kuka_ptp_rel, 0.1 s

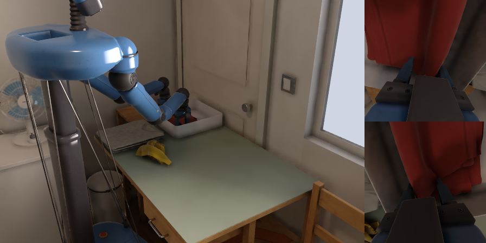R joints -21 37 61 8 -86 -56, 640 28 47, 14 20 -97, 97 -23 9, 58. L joints 0 40 56 1 -91 -103, 682 206 46, 9 -2 -100, -97 23 -9, 58. Torso joints 662. Base. Camera -717 -1399 949, 63 66 -41, 72 -70 -2

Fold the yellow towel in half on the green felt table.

R: PTP_REL {A1 0.00, A2 -0.62, A3 1.62, A4 0.07, A5 -0.34, A6 0.06}
L: PTP_REL {A1 0.00, A2 -0.06, A3 0.81, A4 0.00, A5 -0.75, A6 0.02}
